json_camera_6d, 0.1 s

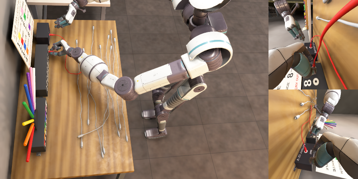R -552 -469 1974, -91 35 23, 16 79 -59, 6, tips 22 39 153, 24 77 155, 9 55 93. L -566 -265 1909, -92 24 30, 12 92 -39, 2, tips 20 -42 152, 24 -73 154, 9 -56 79. Base. Camera 1608, 15 -51 -85
{"right": {"position": [-0.552, -0.469, 1.974], "rotation": [0.387, 0.498, 0.776, 0.160, 0.793, -0.588], "gripper": 0.006, "thumb": [0.022, 0.039, 0.153], "index": [0.024, 0.077, 0.155], "middle": [0.009, 0.055, 0.093]}, "left": {"position": [-0.566, -0.265, 1.909], "rotation": [0.364, 0.322, 0.874, 0.117, 0.915, -0.386], "gripper": 0.002, "thumb": [0.020, -0.042, 0.152], "index": [0.024, -0.073, 0.154], "middle": [0.009, -0.056, 0.079]}, "base": [0.000, 0.000, 0.000]}

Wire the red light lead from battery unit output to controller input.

{"right": {"position": [-0.550, -0.468, 1.974], "rotation": [0.386, 0.505, 0.772, 0.143, 0.794, -0.591], "gripper": 0.007, "thumb": [0.022, 0.038, 0.153], "index": [0.024, 0.078, 0.155], "middle": [0.009, 0.055, 0.092]}, "left": {"position": [-0.564, -0.266, 1.905], "rotation": [0.364, 0.322, 0.874, 0.118, 0.915, -0.386], "gripper": 0.001, "thumb": [0.020, -0.042, 0.152], "index": [0.024, -0.071, 0.154], "middle": [0.009, -0.056, 0.079]}, "base": [0.000, 0.000, 0.000]}
